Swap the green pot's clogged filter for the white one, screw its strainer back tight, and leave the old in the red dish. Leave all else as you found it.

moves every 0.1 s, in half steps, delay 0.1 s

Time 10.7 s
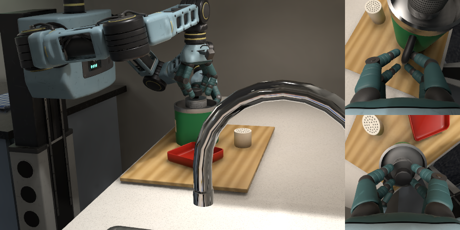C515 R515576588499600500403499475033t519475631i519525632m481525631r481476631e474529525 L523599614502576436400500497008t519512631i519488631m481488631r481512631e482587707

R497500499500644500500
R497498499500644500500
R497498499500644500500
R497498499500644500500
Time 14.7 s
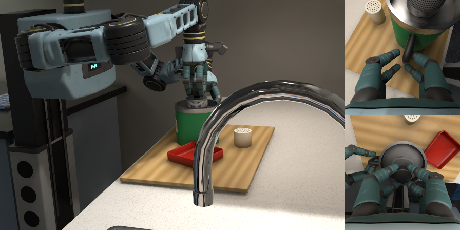C515 R514575589500600500499500400015t520486630i519517630m481511630r481490629e474532525 L523598614502576436400500497007t519512631i519488631m481488631r481512631e483587707

R498498501500362500500
R498498501500362500500
R498498501502362499500
R498498501502362499500
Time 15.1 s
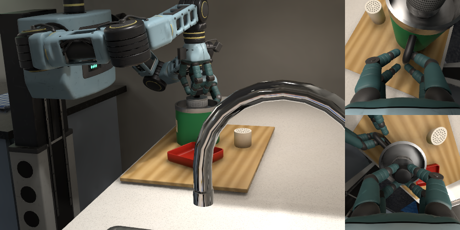C515 R514575588500600500570500429015t520486630i519517630m481511630r481490629e474533525 L523599614502576436400500497007t519512631i519488631m481488631r481512631e483587707

R499498503500360500500
R497498503500360500500
R497498503500360500500
R497498503500362500500
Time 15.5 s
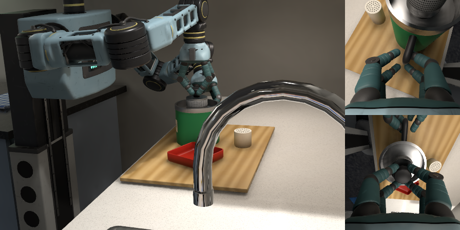C515 R514575588500600500600500501015t520486630i519517630m481511630r481490629e474534525 L523599614502576436400500497007t519512631i519488631m481488631r481512631e482587707

R497498503500362500500i501467481m501471482r501526485 Lt500500501
R497498503500368500500
R496498501500404500500
hold
